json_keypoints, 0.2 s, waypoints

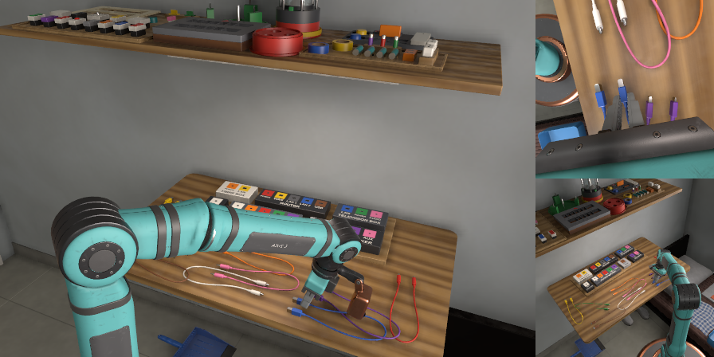R 533 -153 18, -7 30 -95, 98 22 0, 11. Base. Camera -248 -594 864, 71 52 -48, 59 -81 1
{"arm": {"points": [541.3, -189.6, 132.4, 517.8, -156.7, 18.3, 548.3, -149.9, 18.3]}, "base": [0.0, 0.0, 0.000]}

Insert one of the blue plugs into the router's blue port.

{"arm": {"points": [541.5, -189.8, 132.2, 523.6, -155.6, 18.2, 543.1, -151.2, 18.2]}, "base": [0.0, 0.1, 0.000]}
